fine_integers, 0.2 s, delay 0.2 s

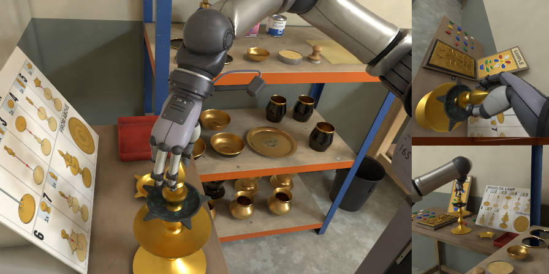R 531 38 245, 0 -2 -100, 47 88 -1, 36, tips 13 15 105, 20 64 106, 4 63 105, -9 34 51. Base. Camera 549 391 578, -12 -79 -60, -99 8 10
53116,3805,24469,7615,30417,-251,3613,1306,1496,10460,2002,6402,10568,441,6334,10521,-852,3449,5080,0,0,0

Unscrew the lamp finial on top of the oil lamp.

53030,3844,24598,20478,23845,-22,3574,1311,1532,10403,2003,6340,10571,467,6376,10525,-851,3353,5519,2,-12,-3
